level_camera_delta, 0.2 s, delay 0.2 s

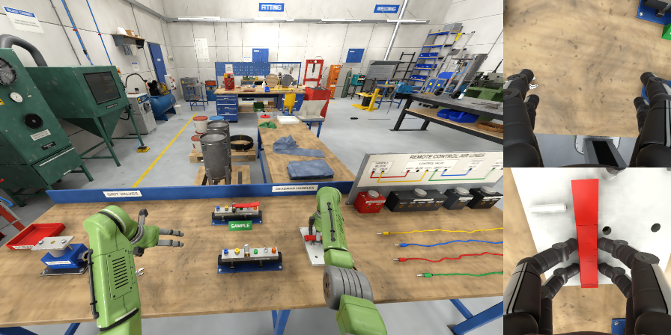R 305 705 495, 1 100 0, 2 0 -100, 22, tips 19 -18 147, 18 20 147, -18 23 147, -18 -18 147. L -339 579 375, 7 92 38, 98 -14 17, 126, tips 18 74 147, 18 -74 147, -18 -74 147, -18 74 147. Base. Camera 736, 0 54 84, 100 0 0

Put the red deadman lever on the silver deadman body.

R500501500500500500482t500519491i500473488m500474490r500524489 L500500500 B500500500
